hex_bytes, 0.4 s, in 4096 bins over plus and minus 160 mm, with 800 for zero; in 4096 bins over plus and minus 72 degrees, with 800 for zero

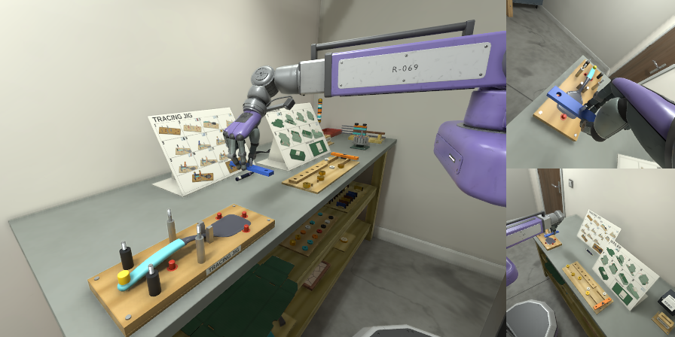R -22 194 609, 1 100 1, -63 1 -77, 18, tips 15 29 122, 24 62 123, 6 62 123, -8 29 65, -17 31 56. Base. Camera 358, 0 32 95, 100 1 0

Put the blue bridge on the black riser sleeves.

819D768188007FF7FBF74800800800800800800800800800800800800800800800800800800
